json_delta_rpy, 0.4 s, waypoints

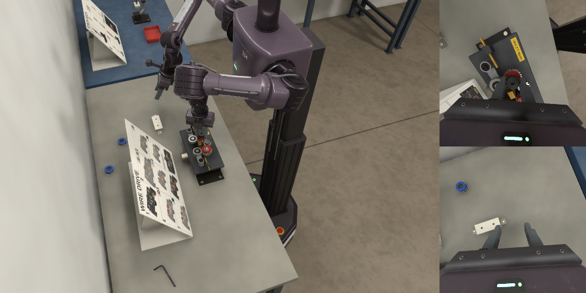R 403 -354 120, 42 -11 -90, -25 -97 0, 51. L 284 -51 106, -1 0 -100, -86 51 0, 29. Base. Camera 538 904 1224, -21 -60 -77, -94 34 0

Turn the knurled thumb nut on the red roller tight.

{"right": {"position": {"x": 0.0, "y": -0.3, "z": 0.3}, "rotation": {"roll": 0.1, "pitch": -0.1, "yaw": 0.0}}, "left": {"position": {"x": -0.7, "y": 0.0, "z": -0.6}, "rotation": {"roll": 0.0, "pitch": 0.0, "yaw": -6.2}, "grip": 0.00}}
